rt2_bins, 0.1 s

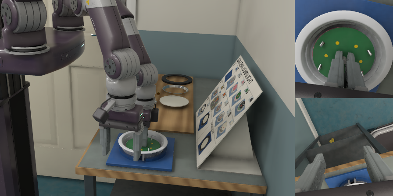R 397 -430 137, 1 0 -100, -99 15 -1, 70. L 423 -193 42, 0 0 -100, 0 100 0, 8. Base. Camera 527 -1125 553, -9 93 -36, 99 11 4

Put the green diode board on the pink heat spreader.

0 128 128 128 128 128 128 65 128 128 128 128 128 128 194 128 128 128
